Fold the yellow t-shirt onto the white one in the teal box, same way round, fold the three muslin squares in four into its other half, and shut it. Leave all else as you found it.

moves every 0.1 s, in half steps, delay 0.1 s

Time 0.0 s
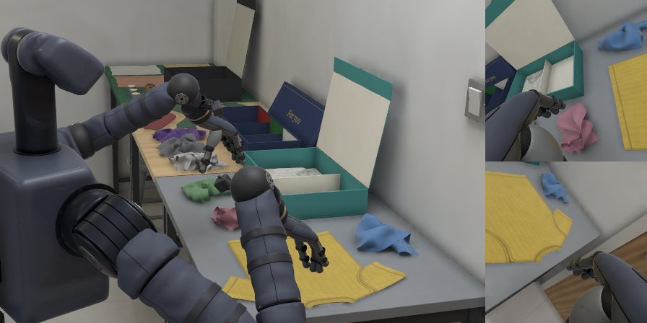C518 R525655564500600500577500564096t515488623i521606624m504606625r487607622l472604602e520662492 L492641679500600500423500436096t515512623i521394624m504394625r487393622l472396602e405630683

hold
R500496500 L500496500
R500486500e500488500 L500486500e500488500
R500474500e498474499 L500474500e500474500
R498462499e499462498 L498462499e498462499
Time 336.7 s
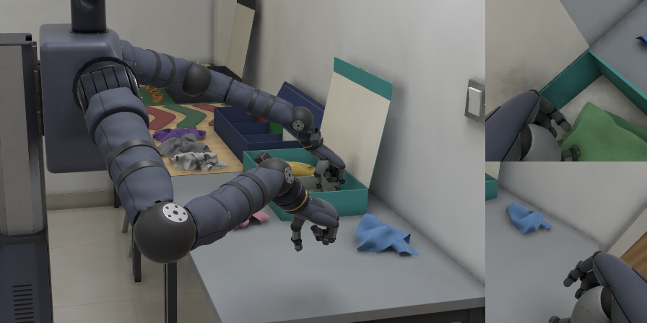C518 R541657603499596527594492534029t515516625i515577626m506543574r490540566l479539559e474615515 L565679743491600498402491481008t515469623i516436624m506457572r490460565l479461558e470602747

L496452501502500494500t500511501i500490501
L489440501502500494500
L484438499497502495500
L480440502493506496500
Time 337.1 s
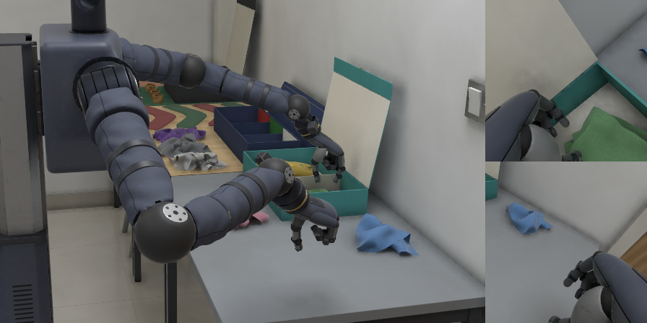C518 R541657603499596527594492534029t515516625i515577626m506543574r490540566l479539559e474615515 L564667743495600498402495482023t515480624i516427625m506457574r490460566l478461559e465597753

L474444505491508495500e460472536
L467446507489508495500e453472538
L457450510489508495500
L453452511489508495500
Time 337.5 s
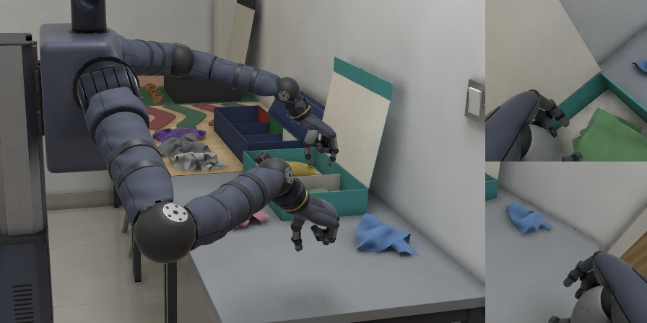C518 R541658603499596527594492534029t515516625i515577626m506543574r490540566l479539559e474615515 L557656745499600492401498487024t515480624i516426625m506457574r490460566l478461559e456592761

L458460508490506497500
L469472507492504498500
L484488504
L493498502498502499500
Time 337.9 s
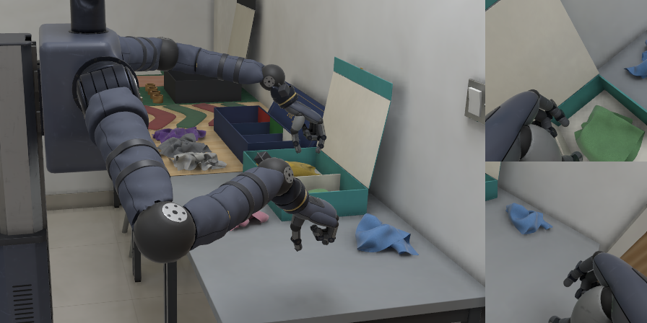C518 R541657603499596527594492534029t515516625i515577626m506543574r490540566l479539559e474615515 L550650746501599487400500491024t515480624i516426625m506457574r490460566l478461559e447590766

hold
L500500500
Lt500496500i500503500
L499506498t500495500
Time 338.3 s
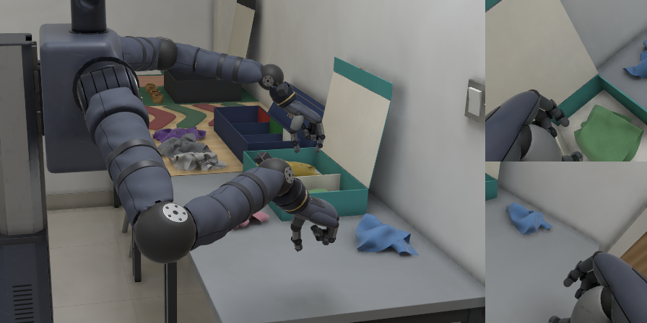C518 R541657603499596527594492534029t515516625i515577626m506543574r490540566l479539559e474615515 L550650746501599486400500491023t515480624i516427625m506457574r490460566l478461559e447590766

L497514495501498498500i499504500
L497524491501496496500t499496500i499503500
L497530491503496497500i500503500
L496534493503496497500t500497500i500504500
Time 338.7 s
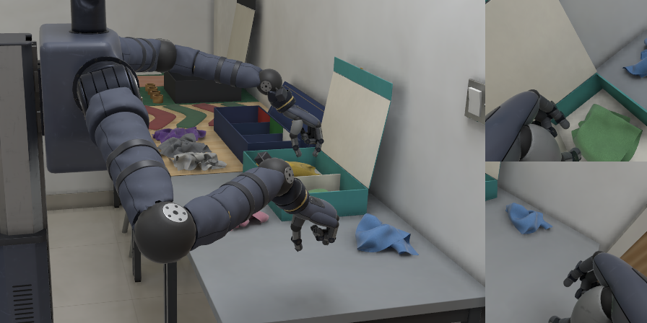C518 R541657603499596527594492534029t515516625i515577626m506543574r490540566l479539559e474615515 L549654744503599488401502489015t515474624i515431625m506457574r490460566l478461559e446592766

L497534491502496494500t500497500i500504500
L498534493502496494500t500497500i500504500
L498534493503496497500t500497500i500504500
L498534493503496497500t500497500i500504500
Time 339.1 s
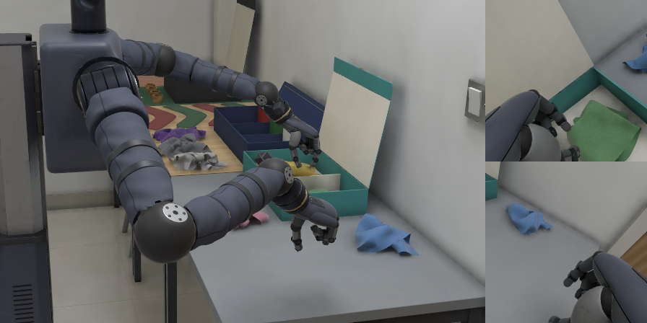C518 R541657603499596527594492534029t515516625i515577626m506543574r490540566l479539559e474615515 L549661743507599489401505486010t515471624i515436625m506457574r490460566l478461559e446595765

L500534494502496494500t500497500i500504500
L499534496502496494500t500497500i500504500e501512496
L501534496502498494500t500497500i501504500
L501536498501498496500t500497500i501505500
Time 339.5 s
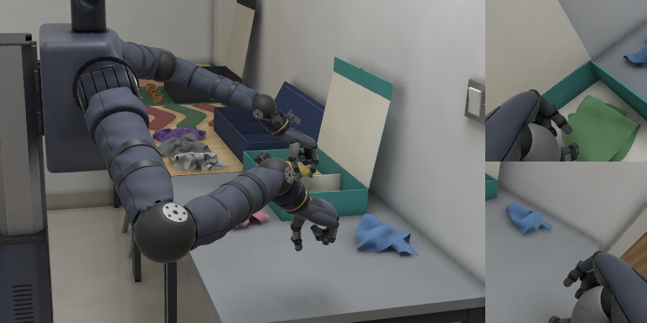C518 R541657603499596527594492534029t515516625i515577626m506543574r490540566l479539559e474615515 L549669742511599491402509484004t515467624i516441625m506457574r490460566l478461559e447598764

L501538498501496496500t500497500i501504500
L504536499501496496500t500496500i500505500
L504534499502498494500i500504500
L506530502500498494500t499496500i500505500
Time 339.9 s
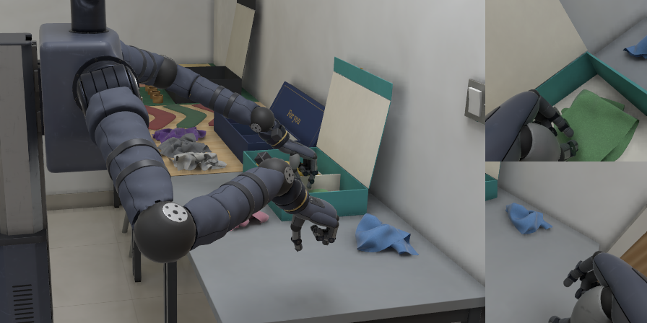C518 R541657603499596527594492534029t515516625i515577626m506543574r490540566l479539559e474615515 L550677742514599492402512482000t515463624i516446626m506457574r490460566l478461559e447603762

L510528503500498494500t500496500
L520522504502498494500t500496500
L527516506502500492500t500496500i501505498
L531508509503500490500t500495500
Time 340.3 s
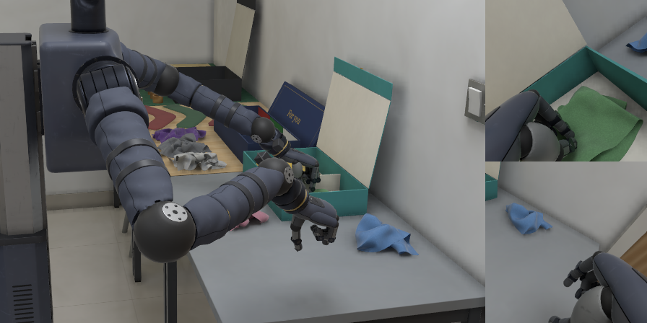C518 R541657603499596527594492534029t515516625i515577626m506543574r490540566l479539559e474615515 L554681743519598493403517482000t515460625i517448626m506457574r490460566l478461559e449607760

L529504509503500490500t500494500
L530500511501500490500t500493499i500504499
L530500511501500490500
L526500512503500490500
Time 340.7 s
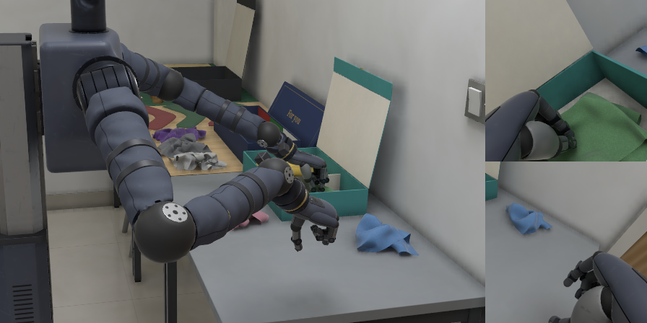C518 R541657603499596527594492534029t515516625i515577626m506543574r490540566l479539559e474615515 L561682745525597494405524482000t514458626i516447626m506457574r490460566l478461559e452610757

L519500508502500492500t501494498i501506498
L509500505t502488496i502511496m500500498r500500498l501500498
Lt502483494i503516494m500500497r500500497
L500500500t502483494m500500497r500500497l501500497
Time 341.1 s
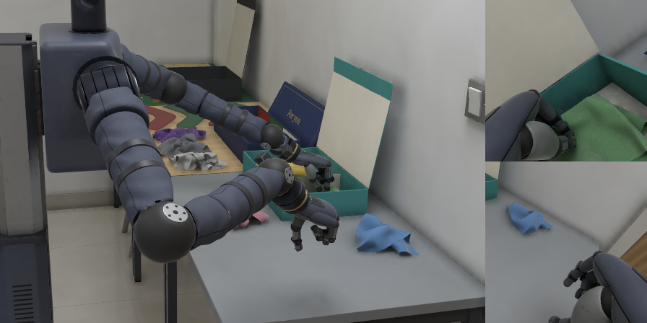C518 R541657603499596527594492534029t515516625i515577626m506543574r490540566l479539559e474615515 L563682746529596495405527482000t515457625i517448626m506457572r490460564l479461558e453611756

Lm500500497r500500497
Lm500500497r500500497l501500497
Lm500500497r500500497
Lm500500497r500500497l500500498
L498500499499500502500m500500497r500499497l500500498
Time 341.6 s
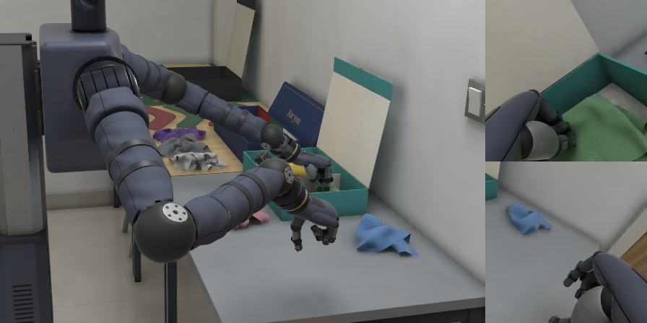C518 R541657603499596527594492534029t515516625i515577626m506543574r490540566l479539559e474615515 L563682746529596495405527482000t514457625i519448626m506457567r490460560l479461554e453611756

L494502498499498504500m500500497l500499498
L490500497500498506500m500500497r500499498
L485500495499500510500m500499498l500499499
L483500495497500510500r499499499l500499499e503476509
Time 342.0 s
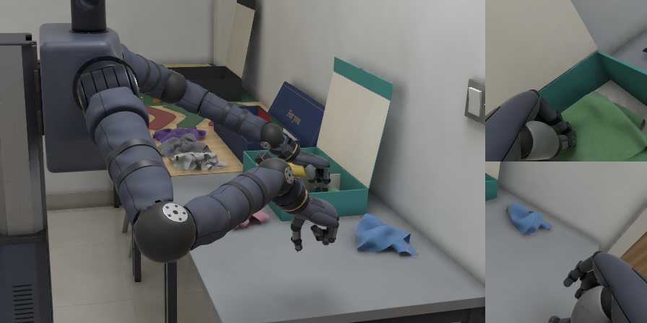C518 R541657603499596527594492534029t515516625i515577626m506543574r490540566l479539559e474615515 L561682745524597494404523481000t514457625i519448626m506456564r490459557l479460552e453610756

L480500496497500510500m500499499e501478511
L481498494499500510500r500499499l500499499
L481500494499500510500r500499499
L481500492497500510500r500499499
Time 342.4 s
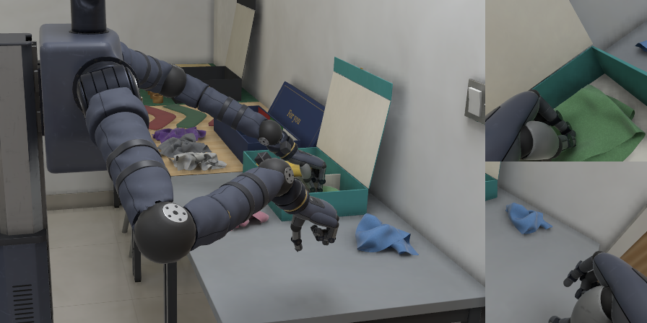C518 R541657603499596527594492534029t515516625i515577626m506543574r490540566l479539559e474615515 L557682744517598493403516481000t514457625i519448626m506455563r490458556l478459551e453606758

L481500494497500510500
L485498495497500510500r500499500
L489500497500500508500
L492500498
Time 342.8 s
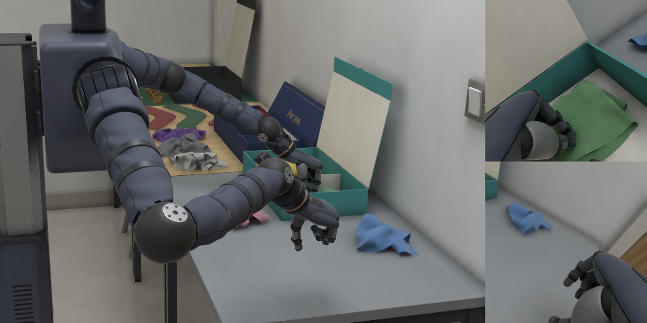C518 R541657603499596527594492534029t515516625i515577626m506543574r490540566l479539559e474615515 L553682743511599492402509481000t514457625i519448626m506455563r490457556l478458551e453604759

hold
hold
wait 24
L496502499499502502500
L492502498498502506500
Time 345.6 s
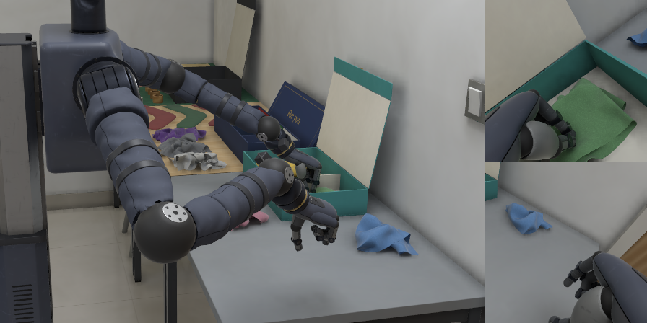C518 R541657603499596527594492534029t515516625i515577626m506543574r490540566l479539559e474615515 L553682743510599492402509481000t514457625i519448626m506455563r490457556l478458551e453604760

L489500497498502508500t502484494
L485500495498500508500
L483500495498500506500
L483500495498500506500i501516493
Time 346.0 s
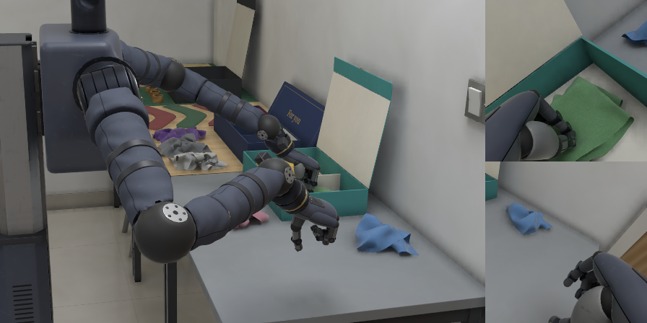C518 R541657603499596527594492534029t515516625i515577626m506543574r490540566l479539559e474615515 L550683742505599490402503482000t514457625i519448626m506455563r490457556l478458551e452603760

L487500496498500506500
L490500497
hold
hold
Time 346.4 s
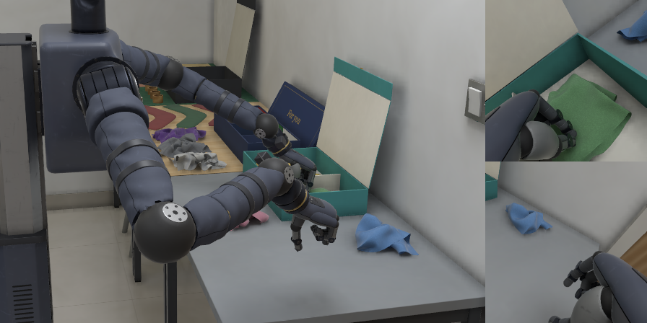C518 R541657603499596527594492534029t515516625i515577626m506543574r490540566l479539559e474615515 L547683741502599489402500482000t515456625i521448626m506455563r490457556l478458551e451602761

hold
hold
L498486499t502488495i499513494m500500501l500500501
L494468498501500502500t501502499i497501498m500501505r500502503l501501503
L490448499t500519500i496485500m500502508r500503507l501502507
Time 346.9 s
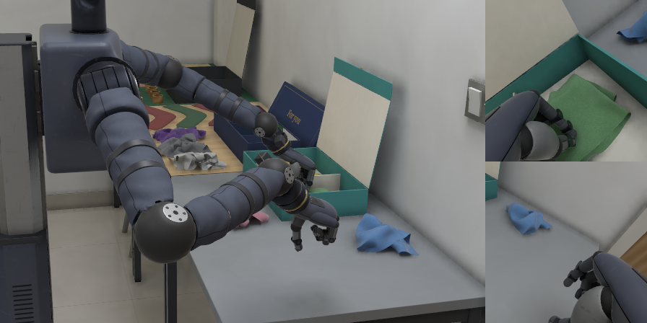C518 R541657603499596527594492534029t515516625i515577626m506543574r490540566l479539559e474615515 L547680741502599490402500482000t515457625i520448626m506456564r490457557l478459552e450601762

L485436502t500523500i497478500m500500506r500502509l500501505e482462519
L482426503500504500500i497481500m500500506l500501502
L478422504500508500500m500500505r500500502l500500502
L475426505499508502500m500500503r500500501
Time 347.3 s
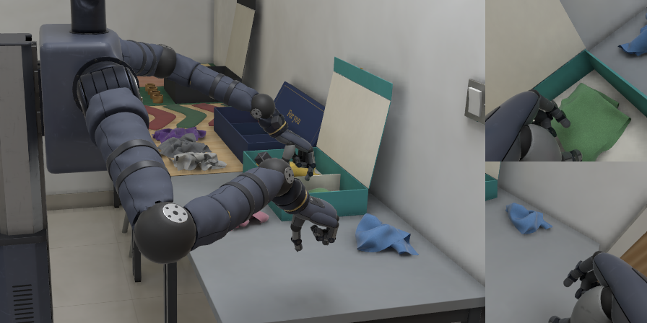C518 R541657603499596527594492534029t515516625i515577626m506543574r490540566l479539559e474615515 L543665741502599490401500484023t515479625i515427625m506457573r490460565l478461557e445593766

L470434508499508502500
L465452506500510500500l500500501
L459468504500512500500
L451480504499516502500
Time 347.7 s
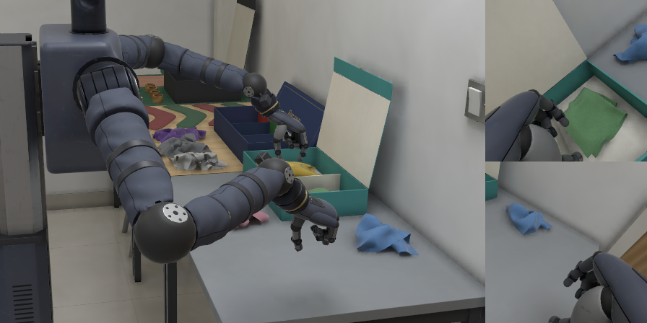C518 R541657603499596527594492534029t515516625i515577626m506543574r490540566l479539559e474615515 L536654743501600490400500491024t515481625i515426625m506456574r490460566l478460559e436588770

L441484503498518501500l501501501
L429488501498518499500
L423492500500518500500
L434496499500514500500
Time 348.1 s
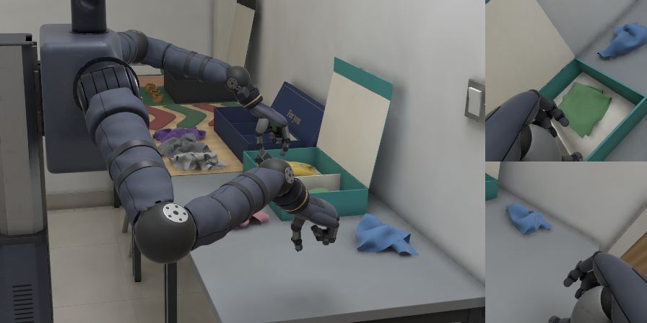C518 R541657603499596527594492534029t515516625i515577626m506543574r490540566l479539559e474615515 L521651743499600490400500504024t515481625i515426625m506456574r490460566l479461560e423586773

L450498499499510502500
L473500498499506502500
hold
L500500500
